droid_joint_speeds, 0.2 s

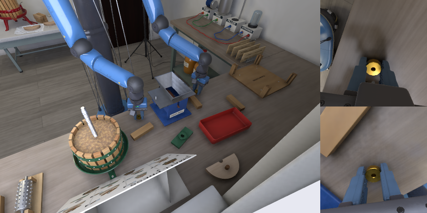R joints -16 9 73 0 -83 -126, 470 -101 16, 0 0 -100, -61 -79 0, 26. L joints 10 21 57 0 -78 84, 539 298 16, 0 0 -100, 100 7 0, 26. Torso joints 802. Base. Camera 964 -404 718, -50 46 -74, 66 75 2

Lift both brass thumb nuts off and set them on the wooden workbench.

[0.00, -0.01, 0.01, 0.00, 0.00, 0.00, 0.53, 0.00, -0.01, 0.02, 0.00, -0.01, 0.00, 0.53, 0.000, 0.000, 0.000, 0.00]
